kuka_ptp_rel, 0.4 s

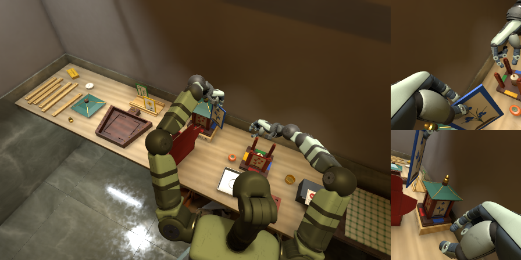R joints 141 11 22 85 -20 -22 -5, 584 3 314, -10 48 -87, 85 49 17, 11, tips 13 23 104, 12 56 105, 5 37 62, -8 34 56. L joints 147 25 39 65 33 -56 -48, 585 180 430, -9 -20 -98, -87 50 -2, 0, tips 12 -33 104, 14 -46 105, 6 -36 59, -8 -34 53. Torso joints 729. Base. Camera -154 102 1204, 60 15 -79, 28 -96 3

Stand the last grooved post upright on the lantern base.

R: GRIP(10.7)
SET_base({forward 0.0, left 4.9, turn_left -5.61})
